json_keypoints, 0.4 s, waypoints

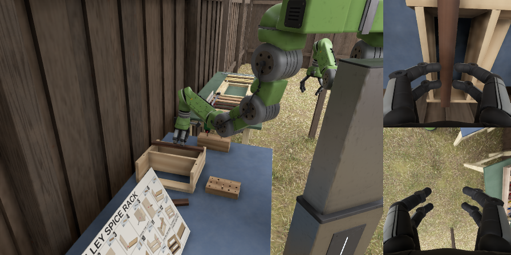R 577 -447 344, 6 -1 -100, 80 59 4, 60, tips 19 -38 146, 18 38 147, -18 38 146, -18 -38 147. L 537 358 137, -2 11 -99, -83 55 8, 21, tips 19 19 129, 18 -18 129, -18 -18 129, -18 18 129. Base. Camera -579 695 790, 85 -30 -43, -32 -95 3
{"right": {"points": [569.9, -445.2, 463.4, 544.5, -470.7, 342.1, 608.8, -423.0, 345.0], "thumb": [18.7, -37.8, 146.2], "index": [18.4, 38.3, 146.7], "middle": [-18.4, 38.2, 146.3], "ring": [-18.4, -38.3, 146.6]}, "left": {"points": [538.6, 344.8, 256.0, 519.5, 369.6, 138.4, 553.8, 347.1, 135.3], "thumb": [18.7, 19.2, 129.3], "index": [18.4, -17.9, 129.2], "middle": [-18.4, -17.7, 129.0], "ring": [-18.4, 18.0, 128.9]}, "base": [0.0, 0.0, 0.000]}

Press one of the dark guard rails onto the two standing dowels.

{"right": {"points": [569.9, -445.1, 463.4, 544.6, -470.5, 342.1, 608.8, -422.9, 345.1], "thumb": [18.6, -37.8, 146.3], "index": [18.4, 38.2, 146.8], "middle": [-18.4, 37.9, 146.3], "ring": [-18.4, -38.5, 146.7]}, "left": {"points": [575.5, 403.0, 256.3, 572.0, 443.3, 142.1, 600.6, 424.5, 139.7], "thumb": [18.7, 15.5, 131.2], "index": [18.4, -14.2, 130.4], "middle": [-18.4, -14.0, 130.2], "ring": [-18.4, 14.2, 130.9]}, "base": [0.1, 0.1, 0.000]}
